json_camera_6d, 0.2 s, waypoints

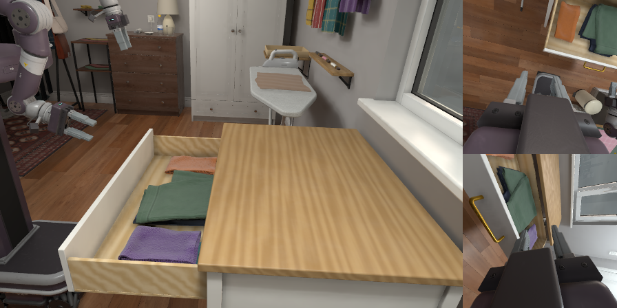R -467 -78 1062, 92 38 13, 40 -82 -41, 47. L -443 -453 1349, 23 87 44, 1 45 -89, 49. Base. Camera 680, 3 -90 -43
{"right": {"position": [-0.467, -0.078, 1.062], "rotation": [0.052, -0.430, 0.901, 0.398, -0.819, -0.413], "gripper": 0.047}, "left": {"position": [-0.443, -0.453, 1.349], "rotation": [0.974, -0.206, -0.092, 0.010, 0.448, -0.894], "gripper": 0.049}, "base": [0.000, 0.000, 0.000]}

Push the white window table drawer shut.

{"right": {"position": [-0.468, -0.068, 1.067], "rotation": [0.052, -0.430, 0.901, 0.397, -0.819, -0.414], "gripper": 0.047}, "left": {"position": [-0.445, -0.444, 1.353], "rotation": [0.974, -0.206, -0.093, 0.010, 0.448, -0.894], "gripper": 0.049}, "base": [0.000, 0.000, 0.000]}
